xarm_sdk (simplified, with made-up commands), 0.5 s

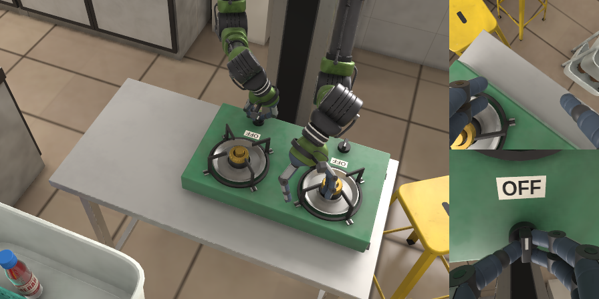R 362 139 107, -13 -14 -98, 35 -93 9, 5, tips 0 -9 143, 12 14 145, -12 12 145. L 602 450 252, 28 32 -91, 75 -66 0, 79, tips 0 49 145, 12 -47 147, -12 -47 146. Base. Camera 1209 673 1211, -48 -38 -79, -63 77 1
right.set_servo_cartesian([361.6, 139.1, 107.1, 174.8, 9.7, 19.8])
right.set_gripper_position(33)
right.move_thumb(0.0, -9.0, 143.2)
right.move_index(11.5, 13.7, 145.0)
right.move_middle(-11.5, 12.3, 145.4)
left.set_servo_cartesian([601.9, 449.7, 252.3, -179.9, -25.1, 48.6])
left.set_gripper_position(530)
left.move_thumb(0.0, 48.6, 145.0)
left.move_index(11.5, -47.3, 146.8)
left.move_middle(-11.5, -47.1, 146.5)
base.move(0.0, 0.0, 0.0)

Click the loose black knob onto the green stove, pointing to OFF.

right.set_servo_cartesian([361.2, 138.0, 108.7, 174.9, 9.9, 19.8])
right.set_gripper_position(0)
right.move_thumb(0.0, 22.7, 121.6)
right.move_index(11.5, -13.4, 132.1)
right.move_middle(-11.5, -15.9, 131.4)
left.set_servo_cartesian([602.5, 450.0, 252.5, -179.9, -25.1, 48.6])
left.set_gripper_position(535)
left.move_thumb(0.0, 48.8, 145.0)
left.move_index(11.5, -47.9, 146.7)
left.move_middle(-11.5, -47.0, 146.4)
base.move(0.1, 0.0, 0.0)
